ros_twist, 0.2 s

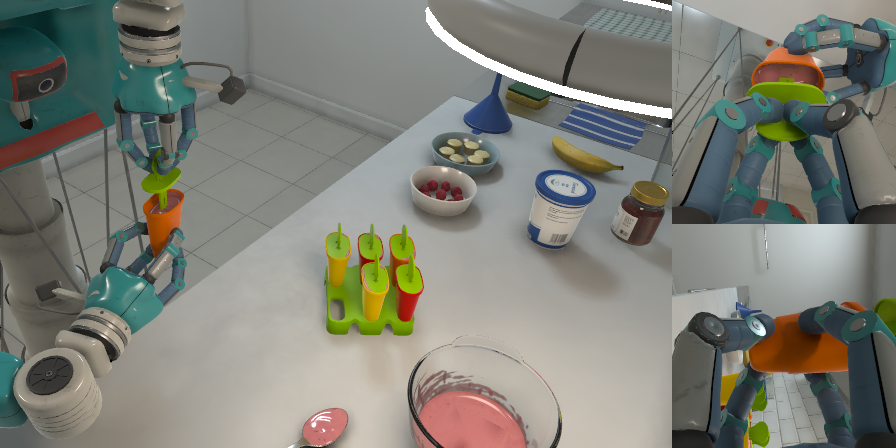R 422 -38 139, -33 93 14, 71 15 68, 29, tips 0 -17 122, 22 0 123, 0 25 123, -18 0 122. L 419 -24 249, -3 -3 -100, 92 -39 -2, 1, tips 0 8 122, 9 0 122, 0 -7 122, -8 0 122. Camera 889 -396 602, -42 68 -60, 82 56 7

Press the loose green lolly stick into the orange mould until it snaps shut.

right_twist: {linear: {x: 0.000, y: 0.000, z: 0.000}, angular: {x: 0.00, y: 0.00, z: 0.00}}
right_gripper: {position: 0.014}
right_thumb: {thumb_x: 0.000, thumb_y: 0.000, thumb_z: 0.000}
right_index: {index_x: 0.000, index_y: 0.000, index_z: 0.000}
right_middle: {middle_x: 0.000, middle_y: 0.000, middle_z: 0.000}
right_ring: {ring_x: 0.000, ring_y: 0.000, ring_z: 0.000}
left_twist: {linear: {x: 0.000, y: -0.004, z: -0.054}, angular: {x: 0.00, y: 0.00, z: 0.00}}
left_gripper: {position: 0.000}
left_thumb: {thumb_x: 0.000, thumb_y: 0.000, thumb_z: 0.000}
left_index: {index_x: 0.000, index_y: 0.000, index_z: 0.000}
left_middle: {middle_x: 0.000, middle_y: 0.000, middle_z: 0.005}
left_ring: {ring_x: 0.000, ring_y: 0.000, ring_z: 0.005}
